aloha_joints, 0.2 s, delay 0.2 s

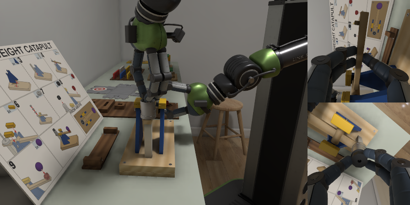R joints -30 38 49 -35 -107 -63, 601 14 938, 0 1 -100, 2 100 1, 18, tips 0 -18 145, 12 16 146, -12 17 146. L joints -32 -6 76 15 -23 -19, 509 -83 879, 77 -64 -4, -3 2 -100, 5, tips 0 12 145, 12 -10 147, -12 -10 147. Torso joints 746. Base. Camera 868 399 1069, -56 -77 -31, -81 59 0
[-0.564, -0.111, 1.332, 0.257, -0.401, -0.329, 0.04, 0.000, 0.012, 0.145, 0.012, -0.010, 0.147, -0.012, -0.010, 0.147, -0.528, 0.666, 0.858, -0.606, -1.868, -1.100, 0.14, 0.000, -0.018, 0.145, 0.012, 0.016, 0.146, -0.012, 0.017, 0.146, 0.746, 0.000, 0.000, 0.000]

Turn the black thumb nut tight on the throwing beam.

[-0.564, -0.112, 1.334, 0.258, -0.402, -0.329, 0.00, 0.000, 0.002, 0.141, 0.012, -0.001, 0.143, -0.012, -0.001, 0.143, -0.544, 0.584, 1.002, -0.686, -1.733, -1.394, 0.20, 0.000, -0.023, 0.145, 0.012, 0.020, 0.147, -0.012, 0.021, 0.147, 0.746, 0.000, 0.000, 0.000]
